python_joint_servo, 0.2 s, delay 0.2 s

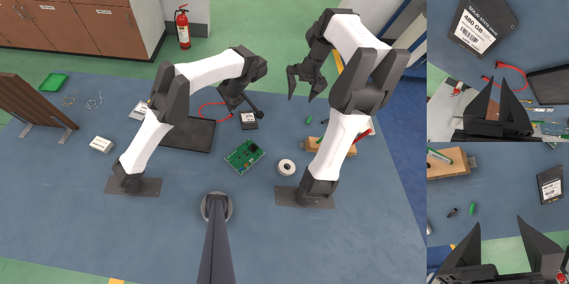R joints 0 30 66 88 88 1, 399 -294 975, -8 4 -100, 2 100 4, 75. L joints 49 48 51 79 113 91, 392 -42 903, 31 24 -92, -67 74 -4, 18. Camera -94 4 1478, 49 3 -87, 7 -100 0
right.servo_j([-0.003, 0.527, 1.158, 1.538, 1.533, 0.015])
right.gripper.move(0.075)
left.servo_j([0.855, 0.841, 0.890, 1.381, 1.973, 1.586])
left.gripper.move(0.018)

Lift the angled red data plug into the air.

left.servo_j([0.842, 0.882, 0.866, 1.392, 1.953, 1.598])
left.gripper.move(0.019)
